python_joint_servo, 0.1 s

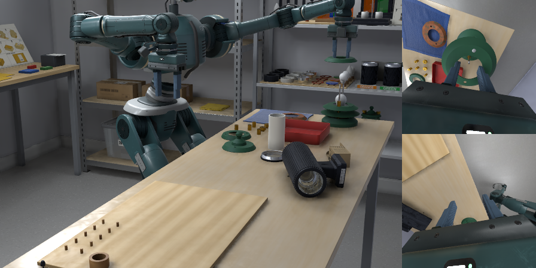R joints 131 67 -124 94 -75 94 104, 443 -409 988, 0 0 -100, -99 -17 0, 61. L joints 112 53 -100 62 98 -104 -58, 529 437 1029, 0 0 -100, 92 39 0, 40. Torso joints 315. Base. Camera 1671 -1493 1311, -68 68 -27, 71 71 -1
right.servo_j([2.293, 1.164, -2.169, 1.641, -1.303, 1.634, 1.807])
right.gripper.move(0.061)
left.servo_j([1.962, 0.923, -1.742, 1.089, 1.712, -1.808, -1.013])
left.gripper.move(0.040)
torso.move(0.315)
base.move(0.000, 0.000, 0.000)

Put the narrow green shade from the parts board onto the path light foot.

right.servo_j([2.292, 1.165, -2.169, 1.640, -1.303, 1.633, 1.804])
left.servo_j([1.963, 0.922, -1.742, 1.090, 1.712, -1.809, -1.011])
left.gripper.move(0.044)
base.move(-0.003, 0.011, -0.005)
